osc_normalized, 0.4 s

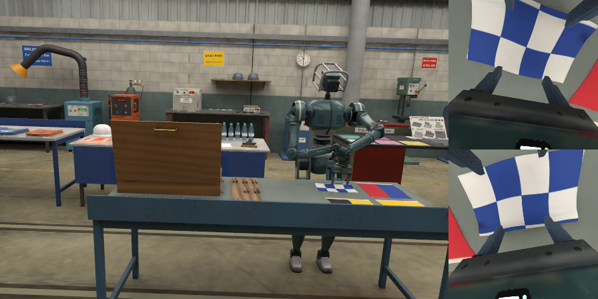R 343 4 45, 13 0 -99, -1 -100 0, 84. L 455 0 47, -13 0 -99, 1 100 0, 84. Base. Camera 2498 -752 663, -98 0 -20, 0 100 3

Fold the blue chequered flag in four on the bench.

[0.001, -0.004, -0.047, 0.003, -0.006, -0.008, -0.53, -0.002, -0.005, -0.047, 0.000, 0.001, -0.023, -0.53, 0.000, 0.000, 0.000]
